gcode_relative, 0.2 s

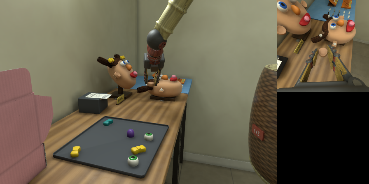R 504 -479 145, 5 -66 -75, -100 -8 1, 36. Camera 533 557 360, 3 -97 -26, -100 -4 0

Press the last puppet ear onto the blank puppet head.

G91 G1 X-28.9 Y-35.5 Z-1.6 A0.0 B0.0 C-3.5 S26.3
